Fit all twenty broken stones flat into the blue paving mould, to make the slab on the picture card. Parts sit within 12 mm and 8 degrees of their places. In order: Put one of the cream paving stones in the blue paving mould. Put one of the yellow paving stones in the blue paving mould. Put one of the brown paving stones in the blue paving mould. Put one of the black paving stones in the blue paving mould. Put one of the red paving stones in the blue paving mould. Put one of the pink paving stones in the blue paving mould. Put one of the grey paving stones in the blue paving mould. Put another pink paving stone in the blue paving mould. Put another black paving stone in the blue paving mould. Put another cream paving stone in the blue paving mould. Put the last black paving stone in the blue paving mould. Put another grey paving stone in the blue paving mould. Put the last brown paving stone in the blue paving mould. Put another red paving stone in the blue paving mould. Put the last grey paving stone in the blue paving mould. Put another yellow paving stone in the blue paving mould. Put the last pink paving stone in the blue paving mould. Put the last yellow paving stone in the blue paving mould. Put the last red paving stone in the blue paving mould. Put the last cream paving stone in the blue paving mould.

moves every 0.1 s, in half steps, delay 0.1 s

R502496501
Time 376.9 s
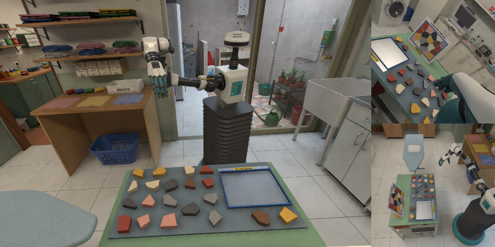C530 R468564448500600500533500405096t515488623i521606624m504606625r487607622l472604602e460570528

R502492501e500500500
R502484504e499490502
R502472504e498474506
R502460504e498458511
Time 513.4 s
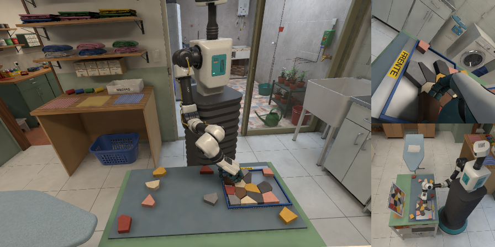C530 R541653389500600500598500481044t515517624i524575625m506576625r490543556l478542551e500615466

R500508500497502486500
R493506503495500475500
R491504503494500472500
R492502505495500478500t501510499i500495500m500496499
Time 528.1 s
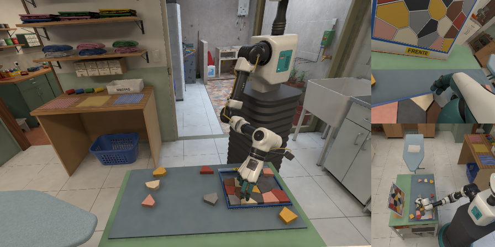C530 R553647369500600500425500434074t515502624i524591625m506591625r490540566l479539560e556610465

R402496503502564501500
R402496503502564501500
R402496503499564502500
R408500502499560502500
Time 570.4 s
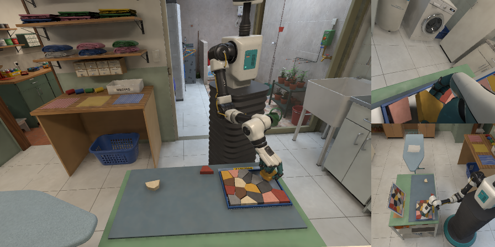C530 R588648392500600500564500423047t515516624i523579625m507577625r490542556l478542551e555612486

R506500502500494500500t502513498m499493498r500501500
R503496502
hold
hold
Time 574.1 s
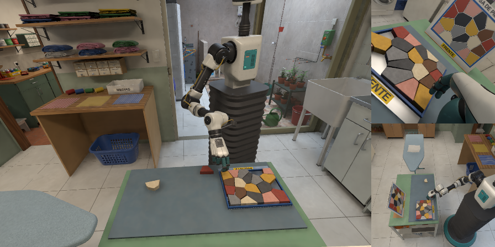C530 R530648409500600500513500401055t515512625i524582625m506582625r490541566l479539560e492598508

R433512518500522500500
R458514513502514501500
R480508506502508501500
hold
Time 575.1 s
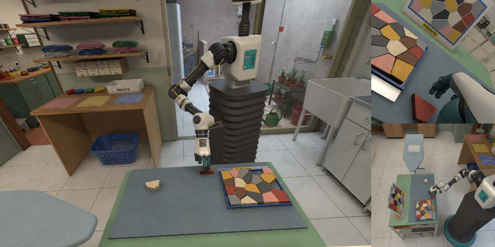C530 R516651413500600500498500400055t515512625i524582625m506582625r490541566l479539560e483589509

hold
hold
R504508498
R506520499
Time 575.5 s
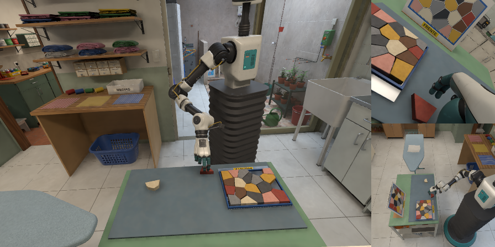C530 R516652412500600500498500400055t515512625i524582625m506582625r490541566l479539560e484590510

R506524499
R503522499
R503516499
R502512501t500506500i500494500m500494501
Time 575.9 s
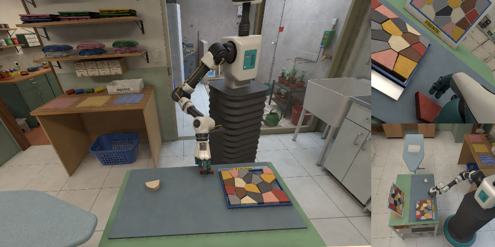C530 R517657412500600500498500400055t515512625i524582625m506582625r490541566l479539560e488595511

R503506499t500512500i500488500m500488501
R503504499t500512500i500488500m500488500
Rt500511500m500494500
R502500501t500501499i500499499m500498499
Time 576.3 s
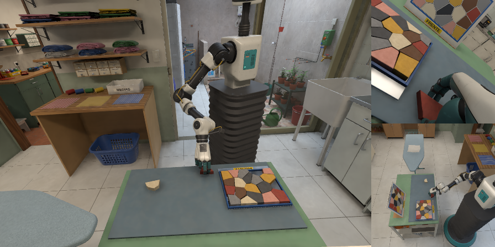C530 R517658412500600500498500400037t515520625i524572626m506572626r490541566l479539560e489596511

Rt501507498i499497499m500496498r500500498l500500499
Rt501511497i499494499m500493498r500500497l500500497
Rt501513497i499493499m500493498l501500497
R503488499t501513497m500493498r500500497
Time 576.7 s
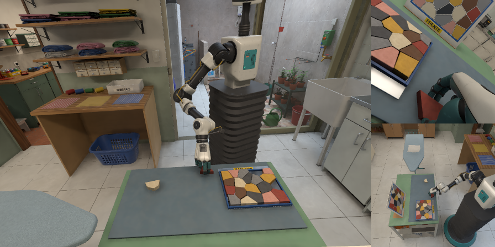C530 R517658412500600500498500400036t515521624i523572625m506572625r490540564l479539558e489596511

R503470499m500493498r500500497l501501497
R509454497499496502500
R522446493499488502500t501513498i500493499r500500497
R541454484500476500500r500500497l500500498
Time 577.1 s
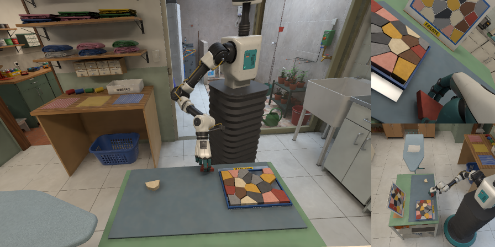C530 R518651412500600500501500400036t515521624i524572625m506572625r490540561l479540555e485592509

R564474475500462500500
R585490465500450500500r500501497l500500498
R598496459502442501500
R607496457500436500500
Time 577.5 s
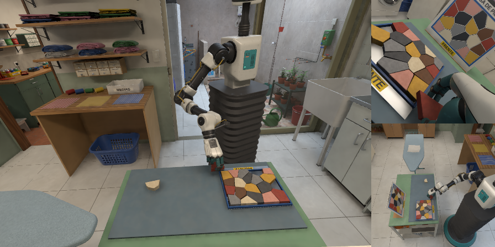C530 R534648405500600500534500406036t515520624i524571626m507572625r491541557l479540552e496601502

R608496458500434500500r499501499l500501499
R606498459500436500500
R607496457500436500500
R607496457500434500500r500501499l500501499
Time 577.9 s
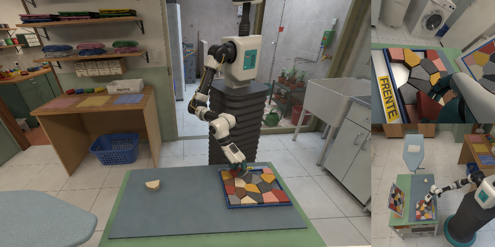C530 R556648397499600501572501431036t515520624i524571626m507572625r490542557l478541552e518609488

R607496457498434499500
R606496459498434499500
R603496460500436500500
R598494463500440500500
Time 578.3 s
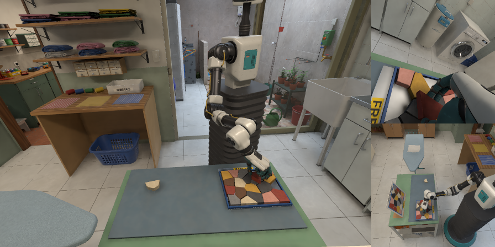C530 R578648388500600501596501471036t515520624i524571626m507572625r490543556l478542551e541605469

R586494467500448500500
R565498478498460499500
R542502487498474499500
R521504497498486499500
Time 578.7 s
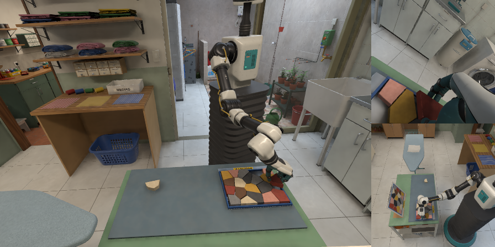C530 R592649382500600501600500501036t515520624i524572626m507572625r490543556l478542551e556594456

R507500500
hold
hold
hold
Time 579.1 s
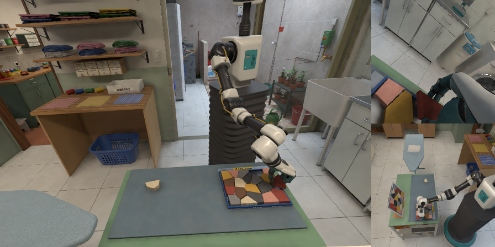C530 R593649382500600500600500503036t515520624i524571626m507572625r490543556l478542551e557593455

hold
hold
R498494506
hold
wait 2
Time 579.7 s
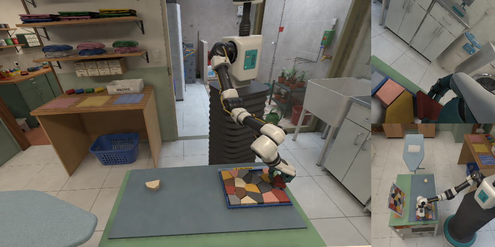C530 R592649382500600500600500503036t515520624i524571626m507572625r490543556l478542551e556593456

R501500503500502500500
R502506504
R501510506
R501510503
R498510503
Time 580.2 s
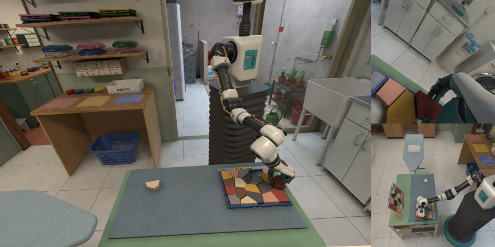C530 R592651382500600500600500502036t515520624i524571626m507572625r490543556l478542551e556593456

R499508502498500503500
R502508504499500516500t502513497i499493498
R512508503499500531500
R515504503500500533500
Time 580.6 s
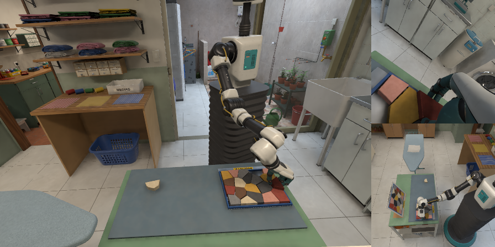C530 R592654382493600500600507502036t516520624i524571625m507571625r490543556l478542551e561592456

R512502503499500528500t501510498i499495499m500495499
R505502503499500516500t500504500i500498500m500498500
Rt500499500i500501500m500501500
R501500503499500502500t500497500i500504500m500504500
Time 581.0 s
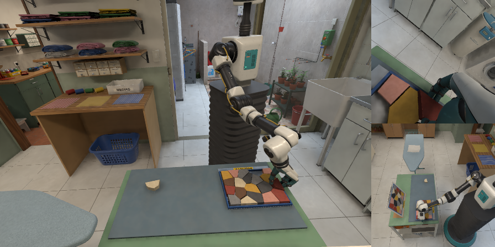C530 R593655382477597500597523502037t516519624i524571625m507571626r490543556l478542551e566590455

Rt500496500i500506500m500506500
Rt500496500i500507500m500508500r500500503l500498504
Rt500498500i500506500m500508500r500499504l500499503
Ri500502500m500508501r500498507l501498506
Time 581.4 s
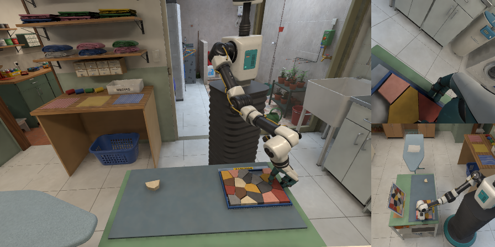C530 R593655382477597499597523502046t516515624i524578625m506575624r490542557l478541553e566589455

Rr500499504l500500503
Rt499500500m500499500r500500504l500500503
R501486503501500496500r500500502l500500502
R498468503500500488500m500497500r500500502
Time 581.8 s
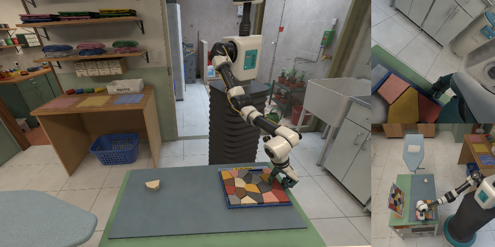C530 R593656382477597500597523502050t515515624i524579625m507581625r490541563l478540557e566590455

R488456504499504483500t500496500i500504500m500503500r500500502
R472456503499510483500r500500502l501500501
R445468504500520486500r500499501
R415484506500530486500r500499501l500499501
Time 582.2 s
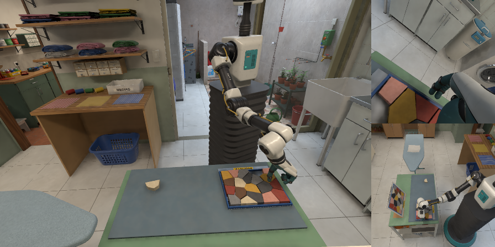C530 R590648382488599500599512497055t515512624i524582625m507582625r490541566l479540559e556596458

R389494509498540484500l500499501
R372496510496546483500
R364498511496550488500
R364498511499550494500
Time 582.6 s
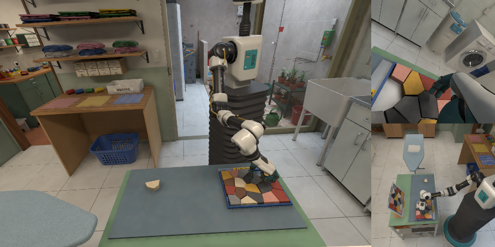C530 R567647384498600500595501469057t515511624i524583625m507583625r490540566l479539560e529603469

R366498511501550498500
R365496510500550500500
R365498510500550500500
R363498509500550500500
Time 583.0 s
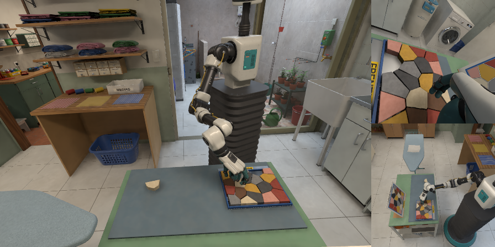C530 R538647386500600500578500437057t515511624i524583625m507583625r490540566l479539560e504598479

R365498510500550500500
R365496510499552502500
R365496510499552502500
R365496510500550500500
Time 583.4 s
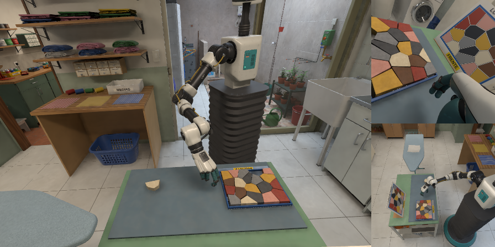C530 R510647387500600500550500413057t515511624i524583625m507583625r490540566l479539560e484584487

R368498509500550500500
R366498508499550502500
R365498510499550502500
R365498510502550501500
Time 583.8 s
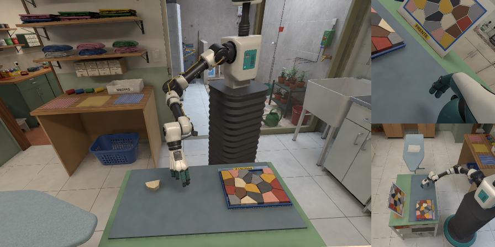C530 R481647389500600500517500401057t515511624i524583625m507583625r490540566l479539560e475572489

R375502509502548501500
R392508508499542502500
R419512507499532502500
R451512506502520501500
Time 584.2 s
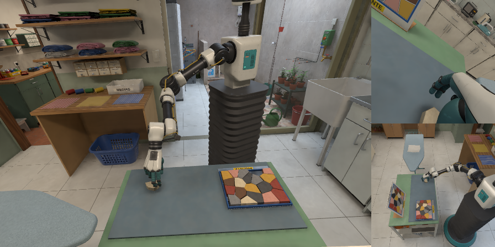C530 R456649390500600500485500401057t515511624i524583625m507583625r490540566l479539560e475571488

R478508505502510501500
hold
hold
hold
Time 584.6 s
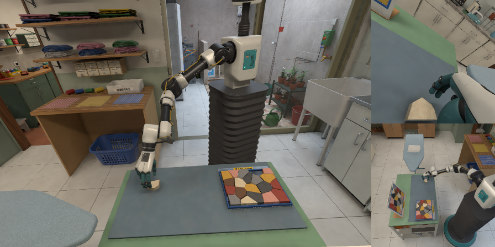C530 R451651390500600500478500402057t515511624i524583625m507583625r490540566l479539560e476573487

R503496502
R503498502
R503508502
R504520501
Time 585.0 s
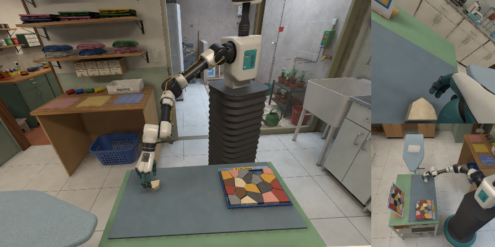C530 R451652390500600500478500402057t515511624i524583625m507583625r490540566l479539560e477574487

R503524499
R504520501
R503514502
R503510502t500506500i500494500m500494500
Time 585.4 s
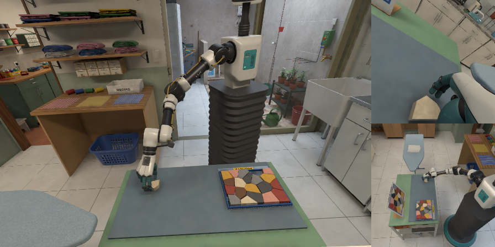C530 R451657390500600500478501402057t515511624i524583625m507583625r490540566l479539560e481579486

R503504502t500512500i500488500m500488500
R503500502t500512500i500488500m500488500
R503498502t500511500i500490500m500490500
Rt500501500i499500500m500501500
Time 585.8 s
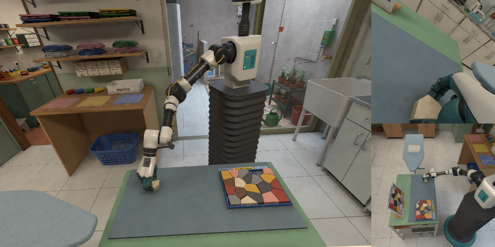C530 R451658390500600500478500402038t514519625i525573626m507572626r490540566l479539560e482580485

Rt501506498i499499499m500500498r500500498l500501498
Rt502511498i499497499m499498498r500500497l501500497
Rt502510498i499495499m499496498l501500497
Rt502511498i499492499m500493499r500500497l501501497
Rm500493499r500500497l501500497
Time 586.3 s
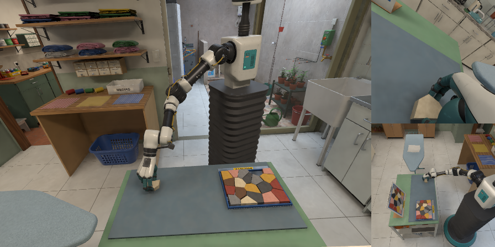C530 R451658390500600500478500402038t515521624i524574625m506573625r490540563l479539557e482581485

R504494501t501511498r500500497l500500498
Rt501512498r500500497l500500498
hold
Rm500495499r500501497l500501498
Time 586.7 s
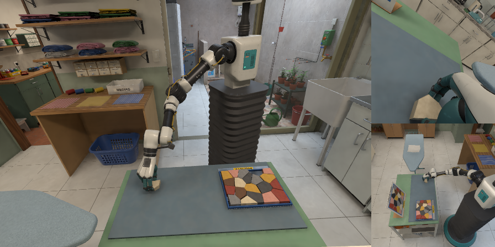C530 R451658390500600500478500402037t515520624i523573625m506572625r490540559l479540554e482581485

hold
hold
R503476502t500512498r499501499l500501499
R505456503
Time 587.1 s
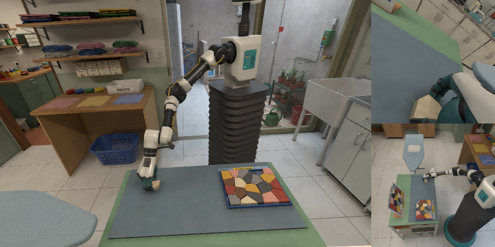C530 R451657390500600500478500402037t515521624i523573625m506572625r490541557l479541552e481580486

R516444508499504502500
R533446515499508502500i500493499r500501499l500501499
R560462522500510500500
R581482529501514498500
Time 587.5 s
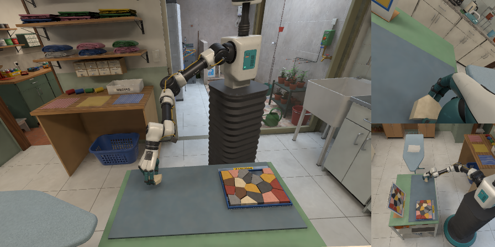C530 R457648392499600500474500404037t514521624i524573625m506572625r490542556l478542551e472568491

R600494537501520498500
R616494542498524499500
R624496545498524499500
R625496546501524498500
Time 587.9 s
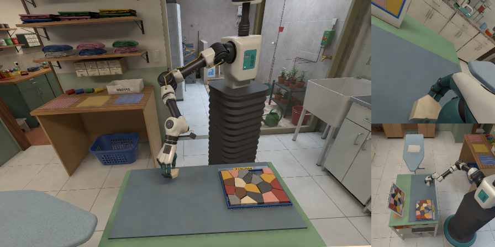C530 R480647400499600499459499409037t514521624i524573625m506572625r490542556l478542551e471568497

R628496545501526498500
R627496542500524500500
R627498542501524498500
R624498540501524498500
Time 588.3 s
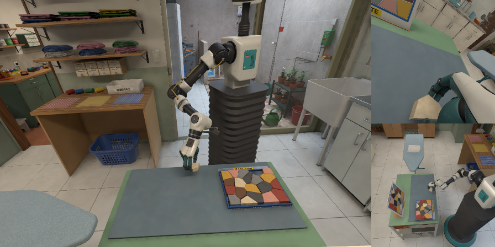C530 R505647410500600499444499417036t514521624i524573625m506572625r490542556l478542551e489595506

R614500538502522501500
R601500535502518501500
R576502526502514501500
R550506516501508498500t502512498r500501499
